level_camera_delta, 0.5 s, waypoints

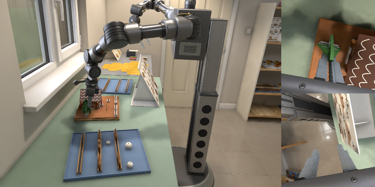R 54 295 1700, 46 84 -28, -87 49 4, 40. L -278 547 1133, -14 99 -2, -10 0 99, 5. Base. Camera 636, 1 38 92, 100 -3 0

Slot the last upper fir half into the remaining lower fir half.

R500500500 L500511500500500500513
